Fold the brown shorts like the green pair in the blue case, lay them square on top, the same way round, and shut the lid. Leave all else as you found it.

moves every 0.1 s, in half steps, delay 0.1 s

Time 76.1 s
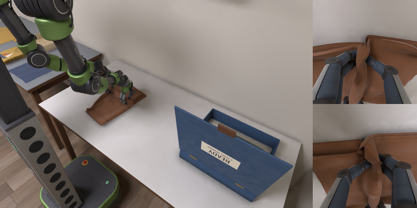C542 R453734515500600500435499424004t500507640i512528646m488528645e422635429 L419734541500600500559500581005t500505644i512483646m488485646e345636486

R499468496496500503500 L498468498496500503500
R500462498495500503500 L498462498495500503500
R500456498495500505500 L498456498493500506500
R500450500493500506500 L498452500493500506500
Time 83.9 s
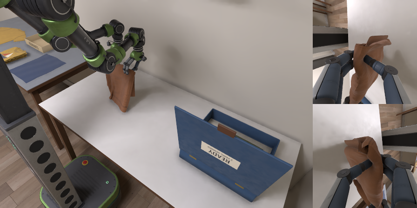C542 R460677516460575448444435449003t500508639i512529646m488529646e438621456 L426677542460575448545566560004t500504643i512482647m488484647e371622508

R524448497478504511500 L522448499482502512500
R526448499478504511500 L526448499484502512500
R528450498480504510500 L528448498484502512500
R532450497480504510500 L532450497486500511500
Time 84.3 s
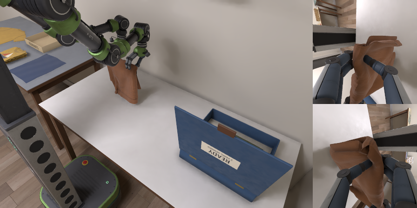C542 R464668516454565440448425459003t500509639i512529646m488529646e443615463 L430668542454567441541575553003t500503643i512482647m488484647e378616513

R534450495480504510500 L534450495486500509500
R536450495480502510500 L536450495488500509500
R538450494480502510500 L535450493488500509500
R538452494481502508500 L538452494488500509500
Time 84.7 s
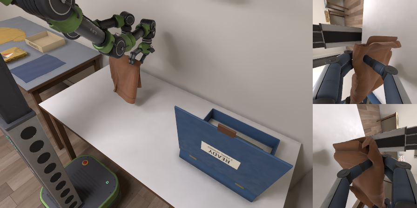C542 R469662516450557435451419468003t500509639i512529646m488529646e448608469 L435662542451561437537580548003t500503643i512482647m488484647e386608517

R536458495483502508500 L536458495489500508500
R529464494485502505500 L529464494491500506500
R525470493489502504500 L523470495
R517474494491502504500 L517474494495500503500
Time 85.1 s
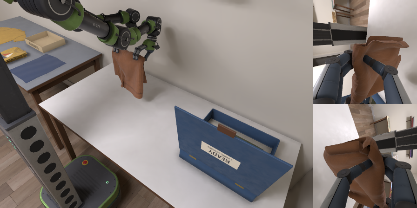C542 R475656515447549431454415475003t500509639i512529646m488529646e454600474 L441656541449555434534583543003t500503642i512482647m488484647e393599521

R509482494
R503488495
Rt500510494
hold
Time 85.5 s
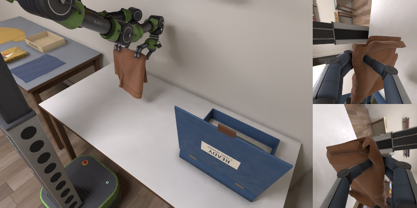C542 R477654515446547430455414477003t500509639i512529646m488529646e455597475 L443654541448554433533584542003t500503642i512482647m488484647e395595522

hold
hold
hold
L495496497
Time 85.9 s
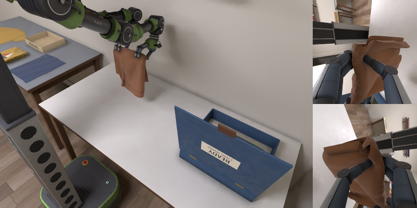C542 R477654515446547430455414477003t500509639i512529646m488529646e455597475 L443654541448554433533584542003t500503642i512482647m488484647e395595522

R495496495 L493496497
hold
L493496497
hold
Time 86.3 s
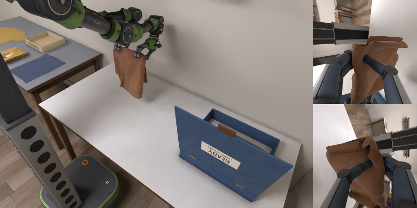C542 R476654515446547430455414477003t500509639i512529646m488529646e455597475 L442654541448554433533584542003t500503642i512482647m488484647e395596521

hold
hold
hold
hold
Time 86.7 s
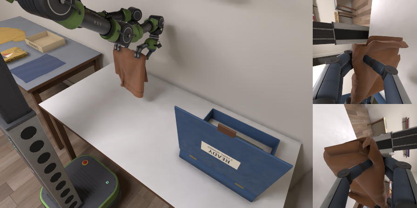C542 R476654515446547430455414477003t500509639i512529646m488529646e455597475 L442654541448554433533584542003t500503642i512482647m488484647e394596521

hold
hold
hold
hold
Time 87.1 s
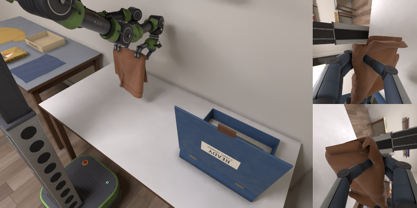C542 R476654515446547430455414477003t500509639i512529646m488529646e455597475 L442654541448554433533584542003t500503642i512482647m488484647e394596521

hold
B500498500
B500494500
B500488500
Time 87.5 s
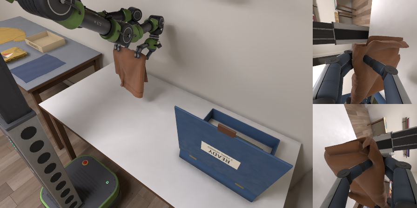C542 R477654514446547430455414478003t500509639i512529646m488529646e456597475 L443654541448554433533584542003t500503642i512482647m488484647e395596521

B500482500
B500477500
B500472500
B500466500
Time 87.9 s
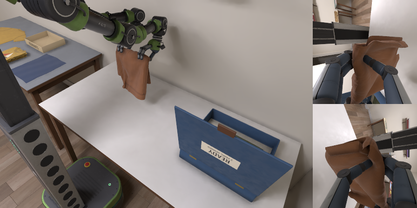C542 R484654509446547430455414477003t500509639i512529646m488529646e463597469 L450654535448554433533584542003t500503642i512482647m488484647e402596515

B500461500
B500457500
B500453500
B500448500
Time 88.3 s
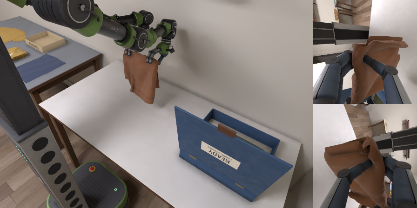C542 R498654498446547430455414477003t500509639i512529646m488529646e477597458 L464654524448554433533584542003t500503642i512482647m488484647e416596504

B500444500
B500441500
B500438500
B500436500
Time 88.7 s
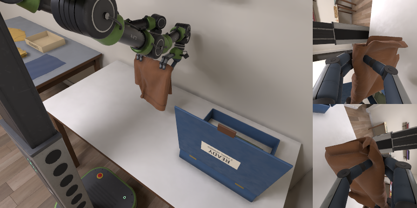C542 R517654482446547430455414477003t500509639i512529646m488529646e496597443 L483654509448554433533584542003t500503642i512482647m488484647e436596489

B500434501
B501432501
B501431500
B500430500
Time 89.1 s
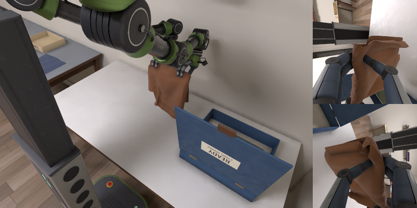C542 R540654465446547430455414477003t500509639i512529646m488529646e519597425 L506654491448554433533584542003t500503642i512482647m488484647e458596472

B500430500
R497496495 B500430500
B500431500
B500432500
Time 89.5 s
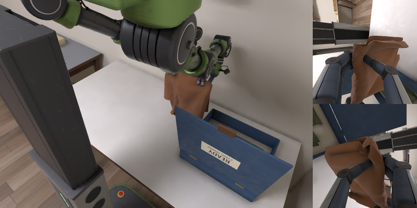C542 R563654446446547430455414477003t500509639i512529646m488529646e542598407 L529654473448554433533584542003t500503642i512482647m488484647e481596453

B500433500
B500435500
B500438500
B500441500
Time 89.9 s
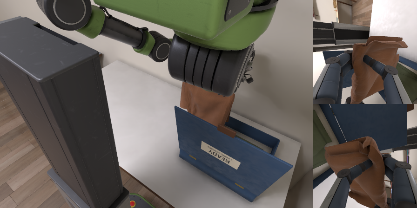C542 R585654429446547430455414477003t500509639i512529646m488529646e563598390 L551654456448554433533584542003t500503642i512482647m488484647e503596436

B500444500
B500448501
B500452500
B500457500
